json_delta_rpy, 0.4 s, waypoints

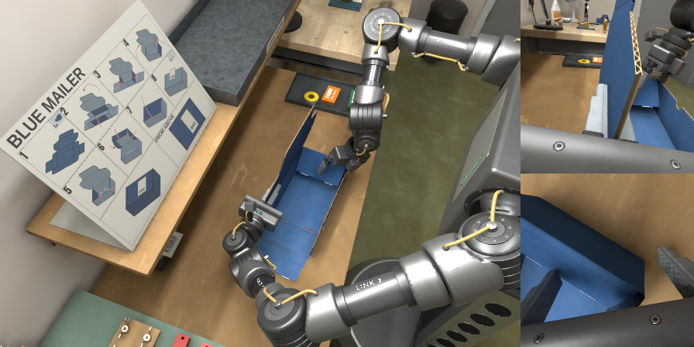R 435 -89 48, 29 1 -96, -69 -69 -21, 110. L 544 134 147, 4 -100 0, -99 -4 -13, 2. Base. Camera 269 705 1073, 29 -52 -80, -87 -50 0

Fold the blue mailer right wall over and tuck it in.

{"right": {"position": {"x": 17.6, "y": -12.6, "z": 0.0}, "rotation": {"roll": -6.7, "pitch": -2.6, "yaw": 17.7}, "grip": 0.93}, "left": {"position": {"x": -0.1, "y": 0.7, "z": -2.0}, "rotation": {"roll": -0.2, "pitch": 0.7, "yaw": -0.6}, "grip": 0.00}, "base": {"forward": 0.1, "left": 0.0, "turn_left": 0.0}}
